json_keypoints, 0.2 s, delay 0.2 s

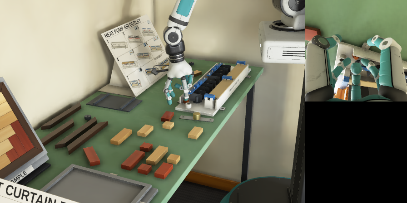R 449 116 44, -17 -1 -98, -75 -65 14, 58, tips 0 -68 147, 54 -18 147, 13 18 147, 13 -17 93, -21 -7 147. Base. Camera 259 1653 688, 19 -90 -40, -98 -19 -3
{"arm": {"points": [469.9, 117.8, 162.2, 478.3, 141.7, 38.6, 420.1, 90.8, 49.4], "thumb": [0.0, -67.5, 146.9], "index": [54.0, -17.8, 146.9], "middle": [13.1, 17.9, 146.9], "ring": [12.6, -17.4, 93.1], "little": [-21.3, -7.1, 146.6]}, "base": [0.0, 0.0, 0.000]}

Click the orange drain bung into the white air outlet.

{"arm": {"points": [468.1, 117.7, 152.0, 476.6, 141.8, 28.3, 418.1, 90.6, 39.3], "thumb": [0.0, -67.7, 146.9], "index": [54.3, -18.0, 146.9], "middle": [13.2, 17.8, 146.9], "ring": [12.7, -17.4, 92.8], "little": [-21.4, -6.5, 146.4]}, "base": [-0.3, 0.1, 0.000]}
